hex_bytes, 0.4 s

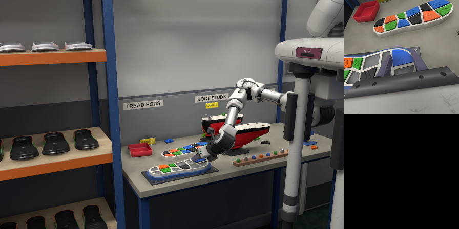R 121 550 1404, -41 59 69, 86 0 51, 52. Base. Camera 597, 0 23 97, 100 2 0

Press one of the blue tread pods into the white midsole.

7A080384B800800800A21800800800
